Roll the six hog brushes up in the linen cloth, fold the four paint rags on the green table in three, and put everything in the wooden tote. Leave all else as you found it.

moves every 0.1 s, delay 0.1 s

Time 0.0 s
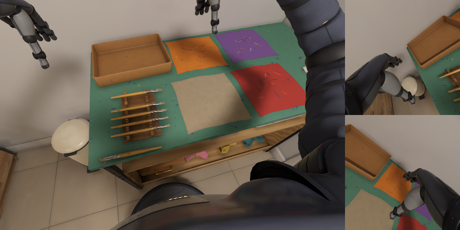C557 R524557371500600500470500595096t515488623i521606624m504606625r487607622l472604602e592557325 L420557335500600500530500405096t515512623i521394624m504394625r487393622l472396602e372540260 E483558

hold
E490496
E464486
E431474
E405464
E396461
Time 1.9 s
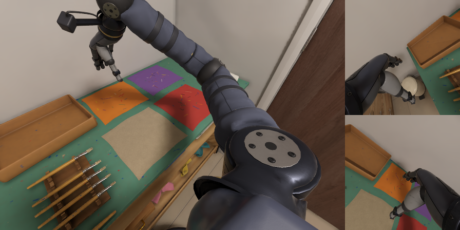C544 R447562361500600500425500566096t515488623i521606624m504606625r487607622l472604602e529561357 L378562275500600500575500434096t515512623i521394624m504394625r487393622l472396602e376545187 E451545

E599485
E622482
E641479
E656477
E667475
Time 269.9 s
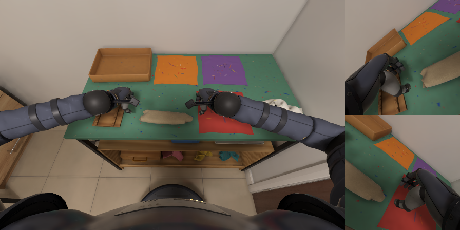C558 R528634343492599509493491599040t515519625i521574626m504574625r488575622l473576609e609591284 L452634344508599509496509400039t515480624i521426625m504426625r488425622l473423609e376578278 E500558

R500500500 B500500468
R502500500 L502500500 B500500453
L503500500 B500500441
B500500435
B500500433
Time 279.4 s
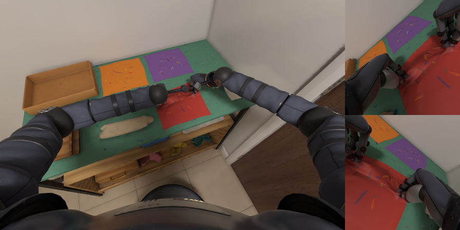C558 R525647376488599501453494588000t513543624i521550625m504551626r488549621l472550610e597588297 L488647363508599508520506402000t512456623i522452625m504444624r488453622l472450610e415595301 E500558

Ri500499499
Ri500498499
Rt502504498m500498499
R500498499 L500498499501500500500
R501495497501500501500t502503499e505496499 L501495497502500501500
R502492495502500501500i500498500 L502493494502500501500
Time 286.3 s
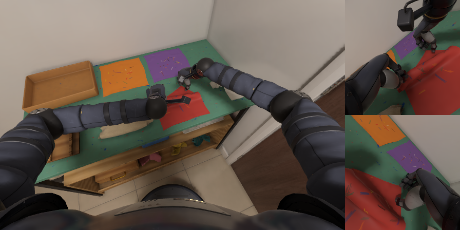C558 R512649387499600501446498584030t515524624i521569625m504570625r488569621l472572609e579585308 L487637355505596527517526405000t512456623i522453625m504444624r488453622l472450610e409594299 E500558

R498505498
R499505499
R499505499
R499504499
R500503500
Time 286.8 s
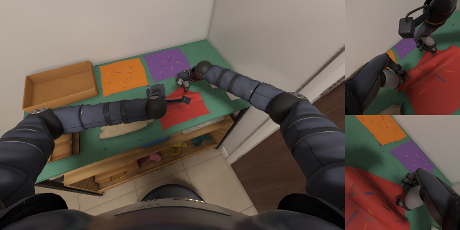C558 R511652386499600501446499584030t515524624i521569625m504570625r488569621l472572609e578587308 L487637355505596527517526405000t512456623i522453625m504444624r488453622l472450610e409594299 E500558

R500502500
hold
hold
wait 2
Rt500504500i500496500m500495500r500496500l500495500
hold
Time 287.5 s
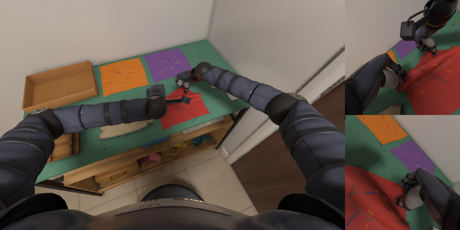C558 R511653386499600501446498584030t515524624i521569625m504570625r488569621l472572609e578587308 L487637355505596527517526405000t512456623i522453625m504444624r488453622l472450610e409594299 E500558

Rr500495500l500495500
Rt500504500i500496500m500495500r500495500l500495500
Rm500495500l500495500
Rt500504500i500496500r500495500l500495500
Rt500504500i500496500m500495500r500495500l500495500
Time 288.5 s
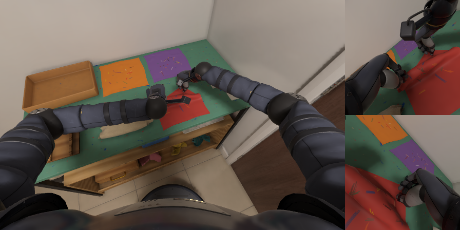C558 R511653386499600501446498584008t515534624i521558625m504556625r488557622l472557609e578587308 L487637355505596527517526405000t512456623i522453625m504444624r488453622l472450610e409594299 E500558

Rt500505500i500495500m500495500r500495500l500495500
Rt500505500i500495500m500494500r500495500l500495500
Rt500505500i500495500r500496500
Rt500505500i500495499
Rt500506499i500495498
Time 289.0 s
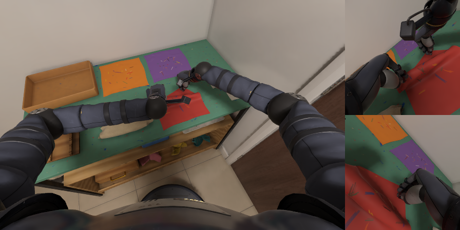C558 R511653386499600501446498584000t515540625i521552626m504548626r487548622l472549609e578587308 L487637355505596527517526405000t512456623i522453625m504444624r488453622l472450610e409594299 E500558

Rt500507499
Rt500504498i500497499m500498499
Rt501508497i499495499m501496498
Rt501510496i499493498
hold
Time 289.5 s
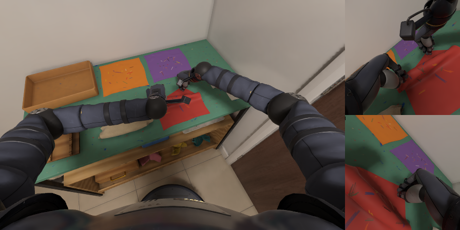C558 R511653386499600501446498584000t515542625i521552626m504548626r487547622l472549609e578587308 L487637355505596527517526405000t512456623i522453625m504444624r488453622l472450610e409594299 E500558

hold
hold
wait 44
R500498500
R501496500
R501494501
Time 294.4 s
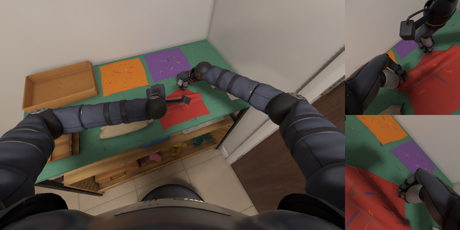C558 R511652386499600501446499584000t515542625i521551626m505547626r487547622l472549609e578587308 L487637355505596527517526405000t512456623i522453625m504444624r488453622l472450610e409594299 E500558

R501493501
R502493501
R502494501
R502494501t500501500i500499500m500503500r500504500l500504500
R501495500
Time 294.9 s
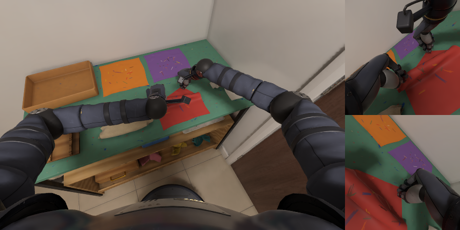C558 R512649386499600501446498584000t515542625i521551626m505547626r487547622l472549609e579586308 L487637355505596527517526405000t512456623i522453625m504444624r488453622l472450610e409594299 E500558

R501496500
R501497500t500502499m500501499r500501500
Rm500500499
R500499500t500503498
Rt501505499i500498499
Rt501506499m500499500
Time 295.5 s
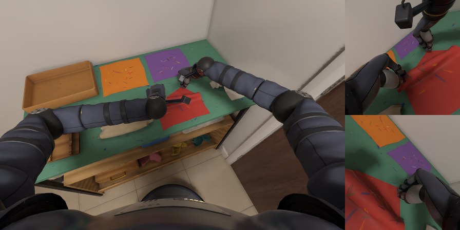C558 R513647387499600501446498584000t515540625i521551626m504550625r487551622l472553609e580585308 L487637355505596527517526405000t512456623i522453625m504444624r488453622l472450610e409594299 E500558

Rt501506499i500498499
Rt500504499i499500500
Rt500502499i500501500
hold
Rt501503499
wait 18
R500501500t500503499i500502500m500501500l500501500
R499502500t500497499i501507501m499506500r500505500l499506501
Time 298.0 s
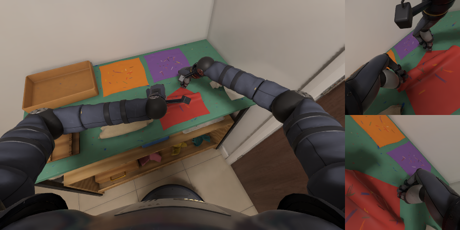C558 R513647387499600501446498584000t514540625i521549625m504550625r487551622l472553609e580585308 L487637355505596527517526405000t512456623i522453625m504444624r488453622l472450610e409594299 E500558

R499503499t500489499i502516501m499512500r500514501l500510501
R499503499t500483499i501519500m500514500r500518501l501512500
R499503500t500486500i500517499m500512500r500513500l501513499
R499502500m500509500r500507499
R500502500t501498500i499504500l500507500
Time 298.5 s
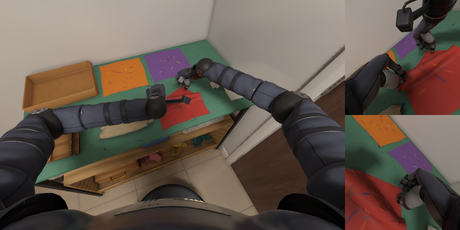C558 R512649387499600501446499584024t514526624i522566626m504564625r487567622l473565609e579586308 L487637355505596527517526405000t512456623i522453625m504444624r488453622l472450610e409594299 E500558

R500503499
R499503499e500498501
R499503499t500501500i500499500m500501500
R499502500 L500499500
R499503500
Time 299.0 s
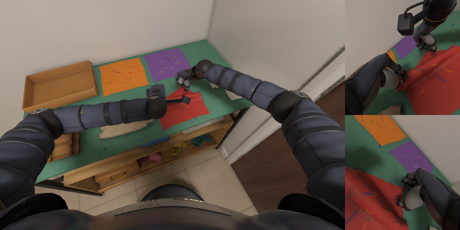C558 R512650386499600501446498584031t515524624i521570626m504569625r487570621l473572609e579585308 L487637355505596527517526405000t512456623i522453625m504444624r488453622l472450610e409594299 E500558

R499502500
R499502499
hold
hold
hold
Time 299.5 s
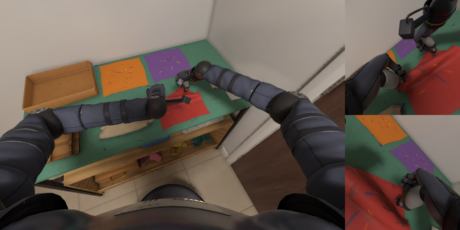C558 R511652386499600501446498584030t515525624i521569626m504570625r487570621l473572609e578586308 L487636355505596527517526405000t512456623i522453625m504444624r488453622l472450610e409594299 E500558

R500501500
R500502500
R500502500
R500502500
R500503500
hold
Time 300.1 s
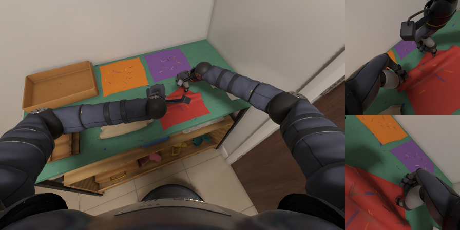C558 R511653386499600501446498584030t515524624i521569626m504570625r487570621l473572609e578586308 L487636355505596527517526405000t512456623i522453625m504444624r488453622l472450610e409594299 E500558

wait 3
Rt500504500i500494500m500496500r500495500l500495500
hold
Ri500494499m500495500
R500502500t501505500i500493499m500495500r500495500l500495500
Rm500495500r500495500l500495500
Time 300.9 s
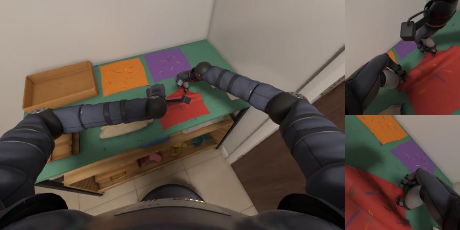C558 R511653386499600501446499584025t514525624i521564626m504566625r487565621l473568610e578587308 L487636355505596527517526405000t512456623i522453625m504444624r488453622l472450610e409594299 E500558

Rt501506500m500495500r500495500l500494500
Rt501507499i500496500m500495500r500495500l500494500
Rt501502499m500495500r500495500l500494500
Ri500497500m500495500r500495500l500494500
Ri500496500m500495500r500495500l500494500
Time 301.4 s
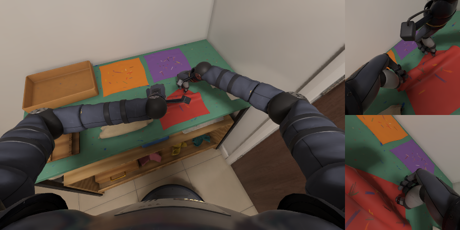C558 R511653386499600501446499584016t515527625i521557625m504558625r487558622l472559610e578586308 L487636355505596527517526405000t512456623i522453625m504444624r488453622l472450610e409594299 E500558

Rt500502500m500495500r500495500l500494500
Ri500496500m500495500r500495500l500494500
Ri500495500m500495500r500495500
Rm500494500r500495500
Ri499495499
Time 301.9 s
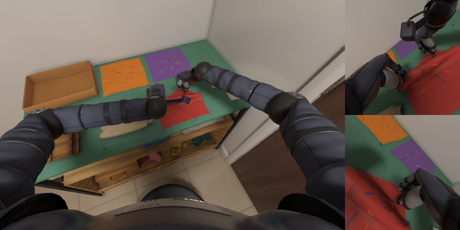C558 R511653386499600501446498584011t514526625i522553626m504551626r487550622l472550610e578586308 L487636355505596527517526405000t512456623i522453625m504444624r488453622l472450610e409594299 E500558

Rt501507499i499498499m500499499
Rt501511498i499497499m501498498
Rt501512498i500496499m501497499
Rm501497499
hold
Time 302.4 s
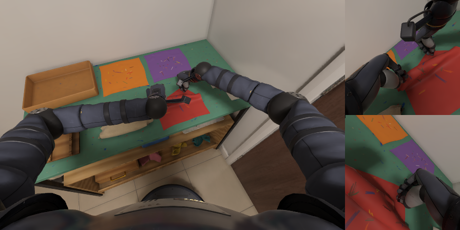C558 R511653386499600501446498584001t515532624i521548625m504548625r487547622l472550610e578587308 L487636355505596527517526405000t512456623i522453625m504444624r488453622l472450610e409594299 E500558

Rt501506498i499496498m500497499
hold
hold
hold
hold
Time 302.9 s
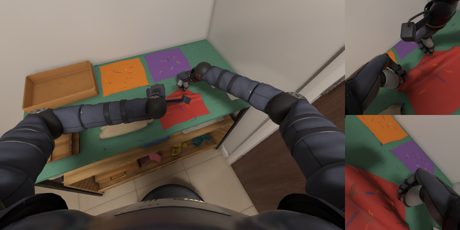C558 R511653386499600501446498584000t515538623i520548624m504545624r487547622l472550610e578587308 L487636355505596527517526405000t512456623i522453625m504444624r488453622l472450610e409594299 E500558

hold
Rt501505499
hold
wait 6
R501499500
R501497500
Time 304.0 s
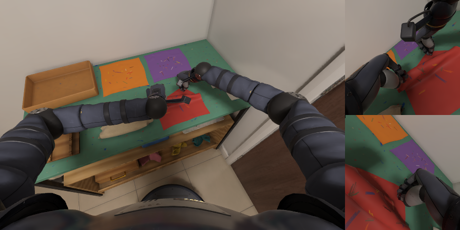C558 R511653386499600501446498584000t515538623i520548625m504545624r487547622l472550610e578587308 L487636355505596527517526405000t512456623i522453625m504444624r488453622l472450610e409594299 E500558

R502495501
R501493501
R501493501
R501493501
R502494500i500496499m500501500r500502500
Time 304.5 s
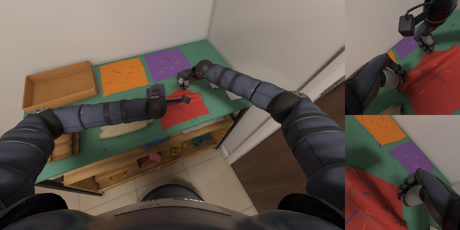C558 R512650386499600501446498584000t515538623i520548625m504545624r487547622l472550610e579586308 L487636355505596527517526405000t512456623i522453625m504444624r488453622l472450610e409594299 E500558

R502496500i500498499m500503500r500504500l500503500
R501497500
R500497500t500501500i500500499m500503500
R500498500t500501500
hold
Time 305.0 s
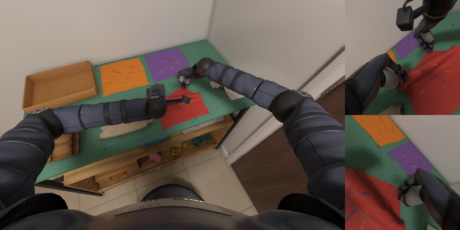C558 R513648387499600501446498584000t515537624i521547624m504548624r487550622l472552610e580585308 L487636355505596527517526405000t512456623i522453625m504444624r488453622l472450610e409594299 E500558

hold
R501498499t501499500i501505502m500503501r500503501l500503500
R503497498t501488501i501518503m499516502r500512501l498514502
R504497497t500476501i501532502m500527502r499530501l499528501
R503497497t500474500i500533499m500528500r500532500l500530500
R503497497i500523497m500517499r501523499
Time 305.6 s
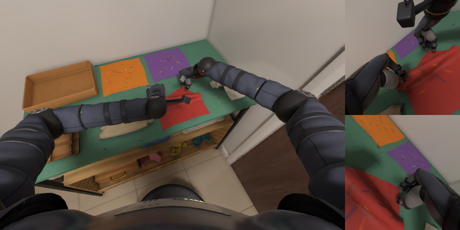C558 R514647386499600501446498584031t515521625i521567628m504568627r487570623l470572612e581584308 L487636355505596527517526405000t512456623i522453625m504444624r488453622l472450610e409594299 E500558

R504497497i500512498m500512499r501510498l502510498
R504497497
R503498496l501502499
R504499496
R503500496m500501500
